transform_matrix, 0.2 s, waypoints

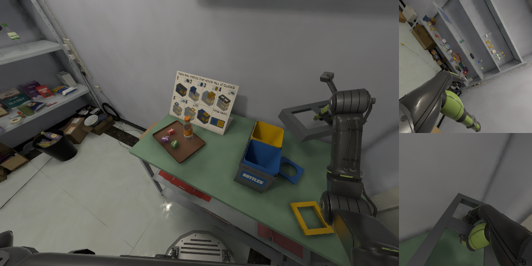R 557 -470 277, 45 0 -89, 27 -96 13, 11, tips 15 31 124, 23 63 125, 7 52 125, -10 41 61, -22 40 56. L 416 499 572, 98 17 -3, 17 -96 23, 96, tips 15 12 123, 21 -106 124, 4 -106 125, -13 -107 122, -28 -104 102. Base. Head 3 47. Camera 102 5 643, 68 3 -73, 5 -100 0
right matrix: 0.853 0.266 0.450 0.557 0.296 -0.955 0.003 -0.470 0.430 0.131 -0.893 0.277; gripper: 0.011; thumb: 0.015 0.031 0.124; index: 0.023 0.063 0.125; middle: 0.007 0.052 0.125; ring: -0.010 0.041 0.061; little: -0.022 0.040 0.056
left matrix: -0.006 0.174 0.985 0.416 0.230 -0.958 0.171 0.499 0.973 0.228 -0.034 0.572; gripper: 0.096; thumb: 0.015 0.012 0.123; index: 0.021 -0.106 0.124; middle: 0.004 -0.106 0.125; ring: -0.013 -0.107 0.122; little: -0.028 -0.104 0.102
base: 0.000 0.000 0.000
head: 0.051 0.820

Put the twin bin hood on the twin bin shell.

right matrix: 0.735 0.550 0.397 0.536 0.564 -0.821 0.093 -0.392 0.377 0.156 -0.913 0.286; gripper: 0.009; thumb: 0.015 0.032 0.124; middle: 0.006 0.051 0.125; ring: -0.010 0.041 0.063; little: -0.021 0.040 0.057
left matrix: -0.007 0.173 0.985 0.416 0.230 -0.958 0.170 0.499 0.973 0.228 -0.033 0.572
head: 0.059 0.818
